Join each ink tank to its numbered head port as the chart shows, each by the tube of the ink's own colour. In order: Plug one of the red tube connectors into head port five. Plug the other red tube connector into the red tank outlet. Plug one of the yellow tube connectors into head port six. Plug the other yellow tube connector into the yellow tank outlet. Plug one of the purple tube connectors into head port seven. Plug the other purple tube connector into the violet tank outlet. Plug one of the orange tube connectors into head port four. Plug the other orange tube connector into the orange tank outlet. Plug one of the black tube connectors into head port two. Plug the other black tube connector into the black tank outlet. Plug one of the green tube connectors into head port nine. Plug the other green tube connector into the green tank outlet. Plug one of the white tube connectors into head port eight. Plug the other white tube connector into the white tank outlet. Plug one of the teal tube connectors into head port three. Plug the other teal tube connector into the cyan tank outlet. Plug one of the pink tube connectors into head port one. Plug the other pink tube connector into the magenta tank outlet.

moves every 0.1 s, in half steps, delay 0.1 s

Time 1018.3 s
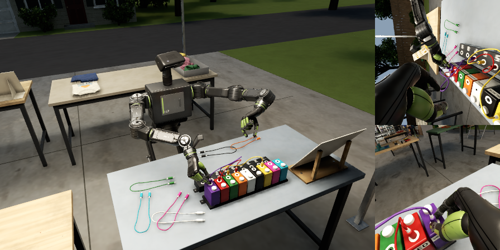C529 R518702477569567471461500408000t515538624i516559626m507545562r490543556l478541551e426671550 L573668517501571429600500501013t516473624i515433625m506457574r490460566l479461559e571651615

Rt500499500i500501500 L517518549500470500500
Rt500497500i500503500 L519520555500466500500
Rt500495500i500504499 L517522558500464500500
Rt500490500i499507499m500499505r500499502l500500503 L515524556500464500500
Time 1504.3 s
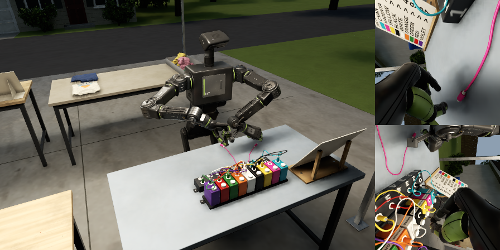C529 R544677517540570442582500557000t515538623i519549625m506544568r490541561l479540555e443649567 L603719586543571556421500561013t515473624i516434626m507456574r490460566l479461559e621640599

Ri500502500
Ri500502500 L501500502
Ri500502500 L502512506503500497500
Ri500502500 L502528510506498493500
Ri500502500 L502538510508498493500
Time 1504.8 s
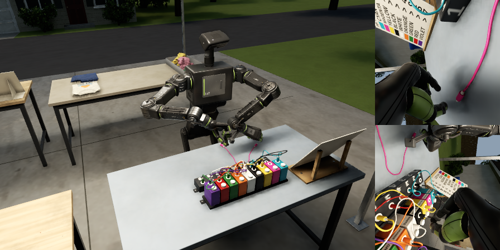C529 R544677517540570441582500557000t515538623i519549625m506544568r490541561l479540555e443649567 L603720586544569557420500561013t515473624i516434626m507456574r490460566l479461559e620641599

Ri500502500 L502540510511498494500
Ri500502500 L501534508507500495500
Ri500502500 L503528507503500497500
Ri500502500 L502522506
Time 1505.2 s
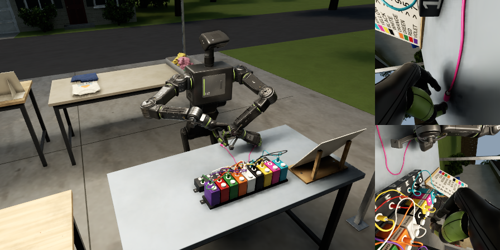C529 R544677517540570442582500557000t515538623i519549625m506544568r490541561l479540555e443649567 L603729588546563562420500560013t515473624i516434626m507456574r490460566l479461559e616649598

Ri500502500 L501518504
Ri500502500 L501510502
Ri500502500
Rt500504499i500502500
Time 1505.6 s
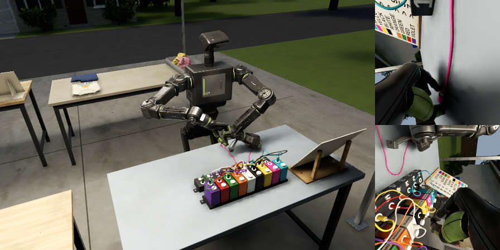C529 R544677517540570441582500557000t515538623i519549625m506544568r490541561l479540555e443649567 L603731588547563562420501560013t514473624i515434625m507456574r490460566l479461559e615651598

Lt502500500
L501504502
L498502501
L496500500t503500500
L496498500t503500501e494496496
Le497496497
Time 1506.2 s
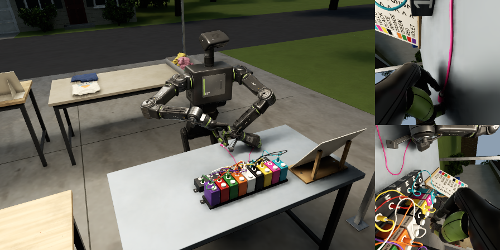C529 R544677517540570442582500557000t515538623i519549625m506544568r490541561l479540555e443649567 L603731588547563562420501560013t514473624i515433625m507456574r490460566l479461559e614651598

Li500501500
Lt503500500
L501500502t502494500i500505500
Lt501494500i500506500
